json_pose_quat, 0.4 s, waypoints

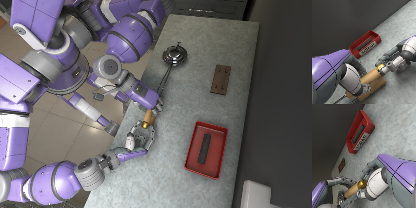R 498 -74 66, -24 97 0, 74 18 -65, 29, tips 15 25 125, 23 68 126, 6 69 125, -10 40 66. L 487 -17 71, 0 -1 -100, -99 -14 0, 18, tips 15 -28 124, 21 -62 126, 5 -61 126, -13 -60 121. Base. Camera 714 -174 633, -35 30 -89, 84 52 -16
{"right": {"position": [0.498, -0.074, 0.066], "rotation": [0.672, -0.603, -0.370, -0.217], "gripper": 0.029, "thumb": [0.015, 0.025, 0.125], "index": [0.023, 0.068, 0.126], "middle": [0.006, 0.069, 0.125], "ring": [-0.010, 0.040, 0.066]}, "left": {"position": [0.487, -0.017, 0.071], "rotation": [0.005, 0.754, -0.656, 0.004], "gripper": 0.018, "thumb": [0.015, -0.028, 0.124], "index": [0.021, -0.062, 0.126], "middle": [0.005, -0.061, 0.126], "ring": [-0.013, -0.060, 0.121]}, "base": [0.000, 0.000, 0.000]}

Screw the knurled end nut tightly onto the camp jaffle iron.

{"right": {"position": [0.499, -0.075, 0.065], "rotation": [0.589, -0.482, -0.515, -0.393], "index": [0.024, 0.068, 0.126], "ring": [-0.010, 0.040, 0.065]}, "left": {"position": [0.486, -0.017, 0.071], "rotation": [0.004, 0.755, -0.656, 0.004], "gripper": 0.004, "thumb": [0.016, -0.042, 0.120], "index": [0.021, -0.054, 0.123], "middle": [0.004, -0.058, 0.124], "ring": [-0.012, -0.057, 0.120]}}
